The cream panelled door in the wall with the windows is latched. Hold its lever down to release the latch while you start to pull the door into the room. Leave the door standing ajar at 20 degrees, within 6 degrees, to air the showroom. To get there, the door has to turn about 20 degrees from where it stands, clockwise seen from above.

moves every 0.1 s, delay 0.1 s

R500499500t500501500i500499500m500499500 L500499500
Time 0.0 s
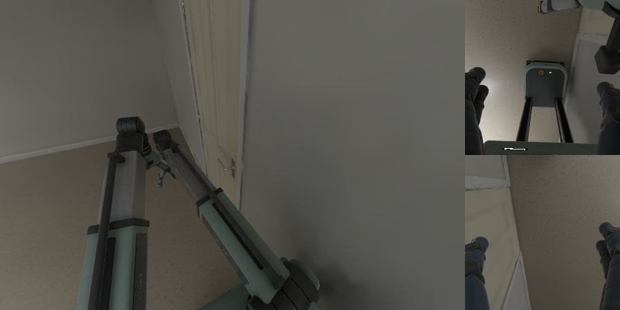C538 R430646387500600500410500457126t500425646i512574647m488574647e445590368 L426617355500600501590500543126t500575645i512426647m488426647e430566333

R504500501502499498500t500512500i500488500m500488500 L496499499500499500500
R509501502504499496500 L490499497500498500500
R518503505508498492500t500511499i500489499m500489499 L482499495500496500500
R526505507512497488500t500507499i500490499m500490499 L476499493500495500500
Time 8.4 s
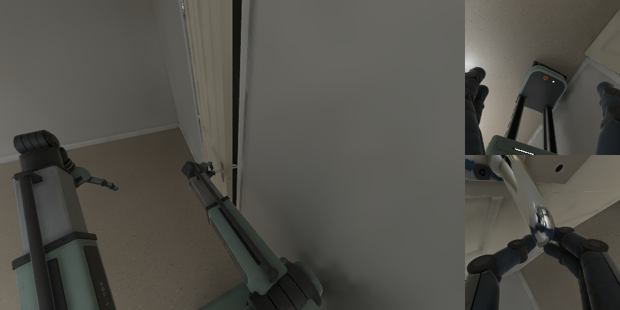C538 R467670424531569566478572435006t500485645i512507646m488508646e463626364 L377617333500600501565500576126t500575645i512426647m488426647e390566314

R437490492522511506500
R439489493524510506500
R443488495525509506500
R448488496526508505500
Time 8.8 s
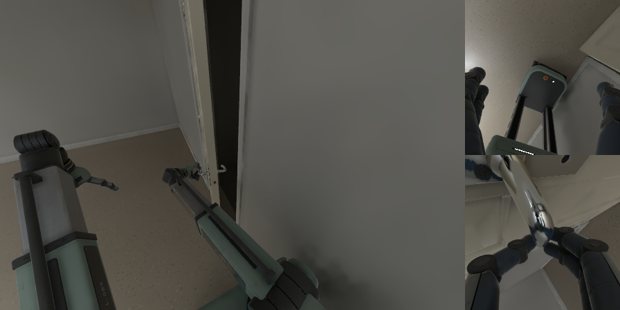C538 R446666422536554576466584457006t500485645i512507646m488509646e439632357 L377617333500600501565500576126t500575645i512426647m488426647e390566314

R454488497525507505500
R462489497524506504500
R470490497521505503500
R479492498518503502500
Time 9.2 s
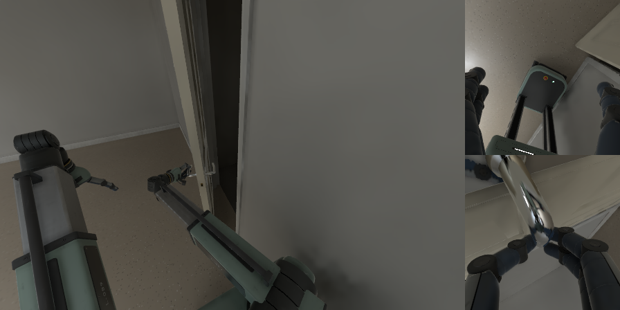C538 R433663422541536584460590482006t500485645i512507646m488509646e426638354 L377617333500600501565500576126t500575645i512426647m488426647e390566314

R486493498513502502500
R492496498509501501500
hold
hold
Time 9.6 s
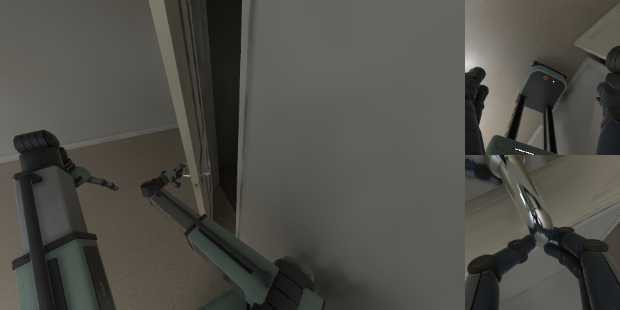C538 R429661422542525587458591494006t500485645i512507646m488509646e422641353 L377617333500600501565500576126t500575645i512426647m488426647e390566314

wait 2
Rt500511495i500493497m500491496
Rt500501500i500499500m500499500
Rt500498500i500502500m500502500
Rt500496500i500504500m500505500
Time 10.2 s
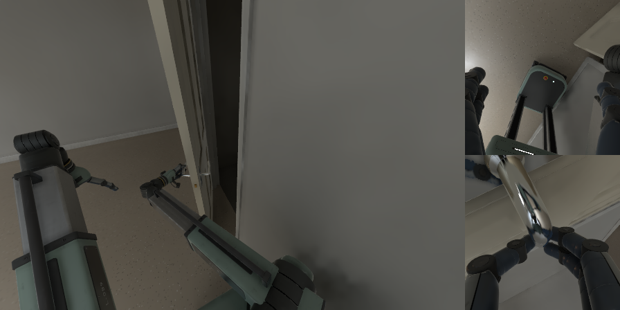C538 R428661422542524587458591496009t500483646i512508647m488509647e422642353 L377617333500600501565500576126t500575645i512426647m488426647e390566314

Rt500495500i500510500m500510500
Rt500495499i500511500m500509500
R500498500t500498500i500507500m500506500
Rt500502500
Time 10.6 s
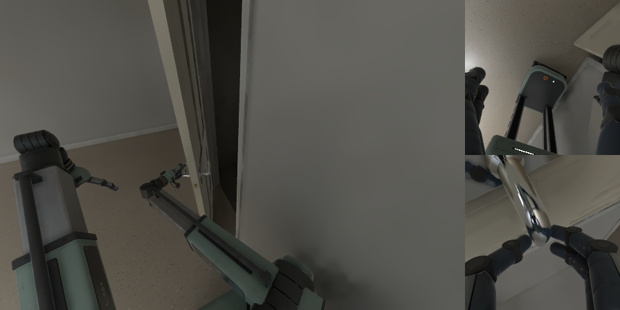C538 R428661421542523587458591496023t500478645i512518646m488518646e422642353 L377617333500600501565500576126t500575645i512426647m488426647e390566314

R498497496t500491500i500512500m500512500
R494496488t500489500i500514500m500514500
R488495477501497501500t500489500i500512500m500512500
R481495464503494501500
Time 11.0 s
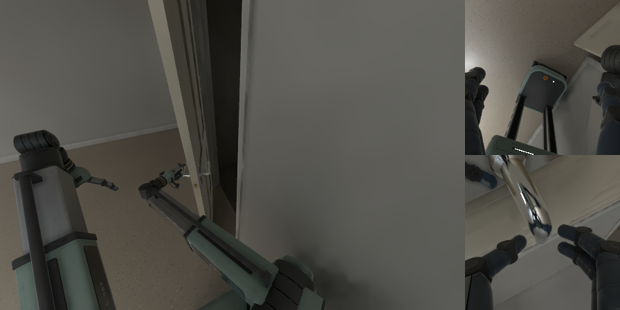C538 R427660419542523588458591496044t500469646i512530647m488530647e421641350 L377617333500600501565500576126t500575645i512426647m488426647e390566314

R477496456505490501500
R474498453506487501500
R474501455507484501500
R475503458508482501500
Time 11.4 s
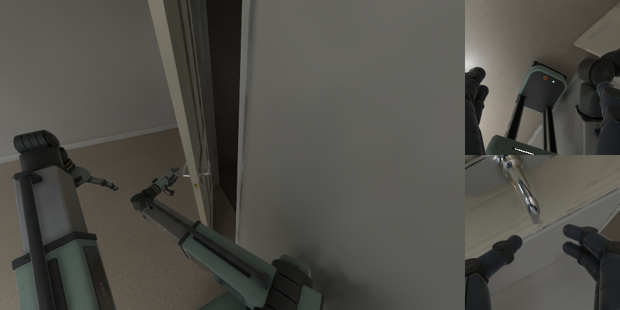C538 R420659407533519593458590496047t500467646i512532647m488532647e420642339 L377617333500600501565500576126t500575645i512426647m488426647e390566314

R479504465508483500500
R483504472507486500500
R488503481505490500500
hold
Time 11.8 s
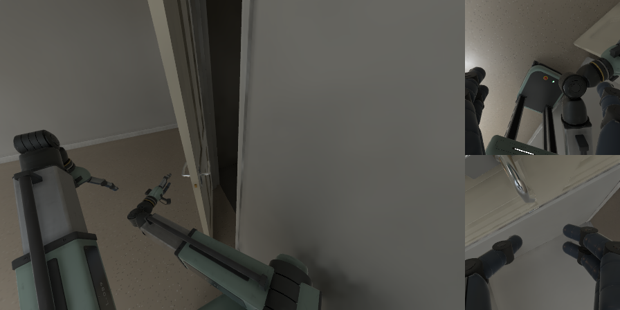C538 R412660396516512598458591496048t500467646i512532647m488532647e424647326 L377617333500600501565500576126t500575645i512426647m488426647e390566314

hold
hold
hold
hold
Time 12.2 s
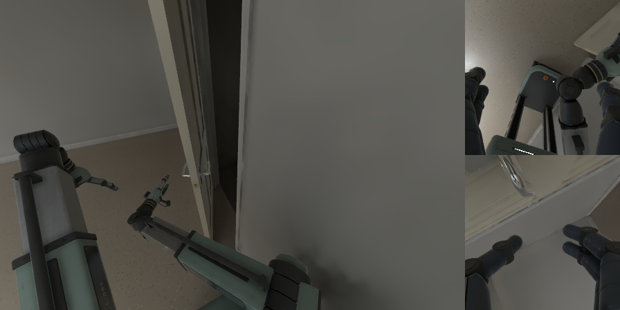C538 R411661395513510599458591496048t500467646i512532647m488532647e425648323 L377617333500600501565500576126t500575645i512426647m488426647e390566314

hold
hold
hold
hold
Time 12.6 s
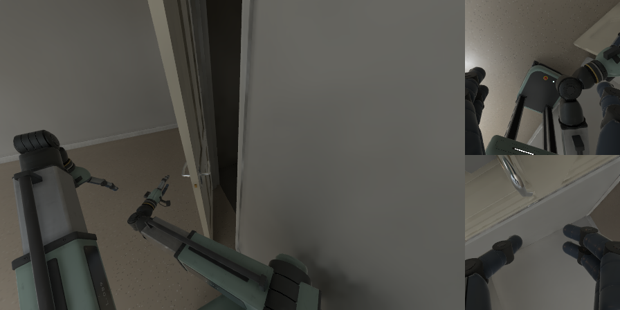C538 R411661395513510599458591496048t500467646i512532647m488532647e425648323 L377617333500600501565500576126t500575645i512426647m488426647e390566314

hold
hold
hold
hold
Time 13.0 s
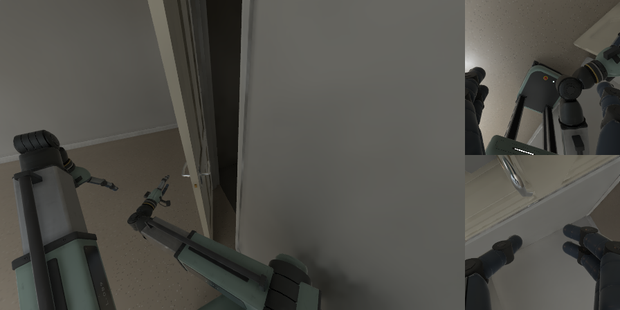C538 R411661395513510599458591496048t500467646i512532647m488532647e425648323 L377617333500600501565500576126t500575645i512426647m488426647e390566314

done
